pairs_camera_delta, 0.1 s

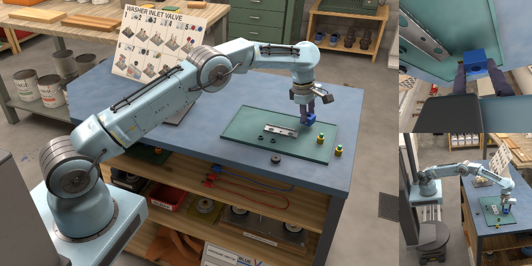R 338 -52 1093, 18 87 45, 70 -43 57, 35. Base. Camera 675, -3 -80 -59

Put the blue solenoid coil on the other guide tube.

position x=-39 y=-22 z=-5 rotation rx=-0.2 ry=-5.2 rz=-3.9 grip=-35 | base forward=+0 left=+0 turn_left=+0.0
